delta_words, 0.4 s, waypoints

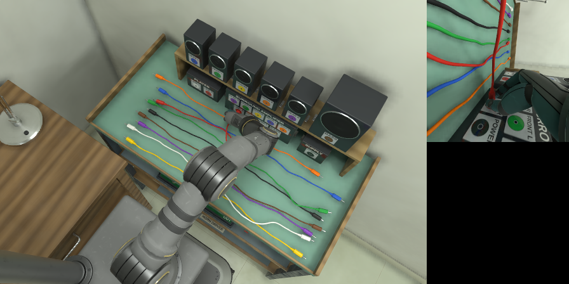R 82 1026 521, 22 73 65, -92 -5 38, 2, tips 17 30 104, 13 53 107, 6 38 53. Base. Camera 1062, 0 92 38, 100 0 0

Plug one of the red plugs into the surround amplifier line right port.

R left 5 up 15 near 10 tipnear 1 cw 10 tipleft 2 open 12t498490500i500506498m500500504 B500500500
